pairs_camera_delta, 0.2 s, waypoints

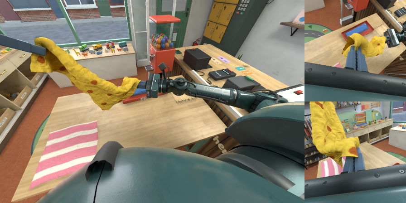R -90 -78 455, -99 -8 11, 13 -76 64, 2. L -298 -134 264, 35 -8 93, 89 33 -31, 2. Base. Head -20 48. Camera 1360, 0 -67 -74

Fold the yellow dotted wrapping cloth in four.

R: position x=+11 y=-20 z=-18 rotation rx=-0.1 ry=-2.6 rz=-8.8 grip=-2 | L: position x=-15 y=+13 z=+5 rotation rx=+0.0 ry=+0.8 rz=+0.9 grip=-2 | base forward=+0 left=+0 turn_left=+0.0
